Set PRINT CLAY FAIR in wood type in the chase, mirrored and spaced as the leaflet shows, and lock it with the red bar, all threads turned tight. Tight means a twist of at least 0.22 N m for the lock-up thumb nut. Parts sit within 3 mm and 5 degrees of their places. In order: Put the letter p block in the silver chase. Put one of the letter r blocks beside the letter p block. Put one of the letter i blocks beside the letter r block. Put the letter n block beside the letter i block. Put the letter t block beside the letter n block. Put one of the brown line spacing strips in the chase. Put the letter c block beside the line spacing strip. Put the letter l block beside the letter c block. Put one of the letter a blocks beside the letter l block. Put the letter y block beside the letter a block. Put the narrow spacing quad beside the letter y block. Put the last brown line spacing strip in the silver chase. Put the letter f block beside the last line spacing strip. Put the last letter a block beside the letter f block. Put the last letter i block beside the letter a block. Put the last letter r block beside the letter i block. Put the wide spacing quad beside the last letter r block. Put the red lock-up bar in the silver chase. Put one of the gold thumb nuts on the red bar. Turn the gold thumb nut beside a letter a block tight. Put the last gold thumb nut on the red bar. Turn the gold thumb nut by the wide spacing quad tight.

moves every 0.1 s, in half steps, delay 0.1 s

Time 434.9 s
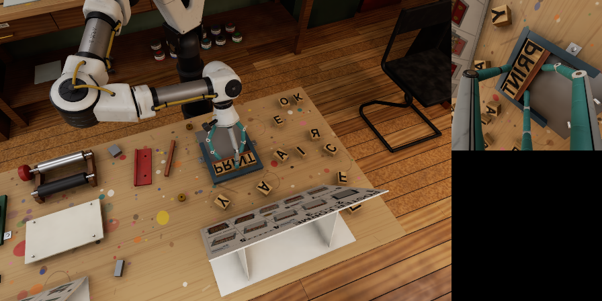C557 R504702372513593465468537587075t500456700i538522700m462522699e419613358

hold
hold
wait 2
R499488507
R499474510
R502456510500498500500e497476497
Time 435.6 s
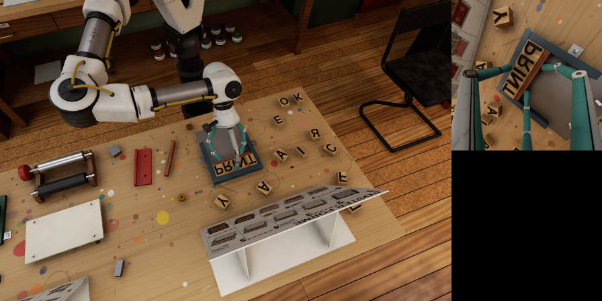C557 R504701371513593465468538587075t500456700i538522700m462522699e418613358

R512448508501492501500t500503500i497498500m502498500
R538454506504476507500t500505500i496497500m504497500
R572470508509456511500t500505500i496497500
R612484510513430515500t500505500i495497500m504498500
R642494513515408517500t500504499i494497499m505497499
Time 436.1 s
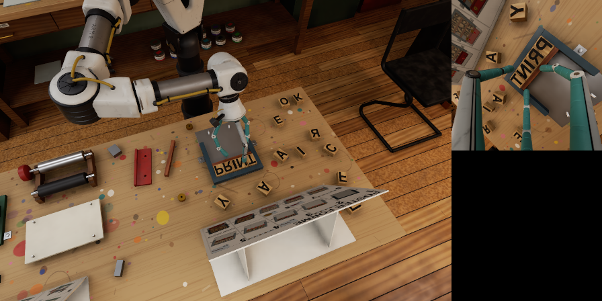C557 R514694373514595471449532580064t500462700i534519700m466519699e425609357

R660496517517394514500t500514497i482490496m518490496
R669498519516388509500t500503500i496498499m503498500
R670498521516386504500t500496501i505503501m496503501
R668498521514384497500m491505502
R665498521512384490500
